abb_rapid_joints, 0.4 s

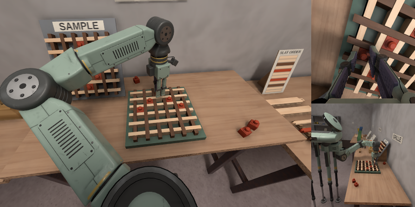R joints -49 108 72 110 67 100 4, 650 -74 55, 0 0 -100, -94 -34 0, 27. Torso joints 506. Base. Head -7 47. Camera 235 -10 415, 68 -8 -73, -12 -99 0
MoveAbsJ [-49.0,107.9,72.1,109.7,66.9,99.8,4.4], vmax, fine, tool0;
g_MoveTo 27.3;
Set_torso [506.0];
Set_base [0.0,0.0,0.0];
Set_head [-7.0,46.9];

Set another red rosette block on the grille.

MoveAbsJ [-48.5,109.0,70.6,105.6,66.0,102.2,8.4], vmax, fine, tool0;
Set_base [0.0,0.1,0.0];
Set_head [-7.1,46.9];
